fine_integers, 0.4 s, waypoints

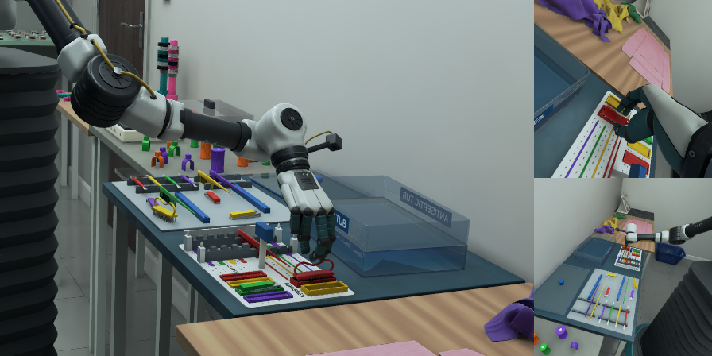R 303 -688 53, 0 -1 -100, -24 -97 1, 22, tips 14 28 124, 23 65 125, 6 66 125, -10 41 59, -22 40 53. Base. Camera -755 -1693 542, 66 71 -24, 74 -67 6
30279,-68758,5338,31064,-3730,-50,2223,1438,2832,12406,2347,6544,12509,650,6566,12478,-1036,4138,5882,-2177,4036,5304,0,0,0

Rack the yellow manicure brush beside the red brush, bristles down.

31320,-56010,7685,30981,3319,-669,2302,1438,2805,12408,2345,6622,12509,644,6538,12474,-1040,4130,6377,-2138,3929,5874,-10,-19,-1
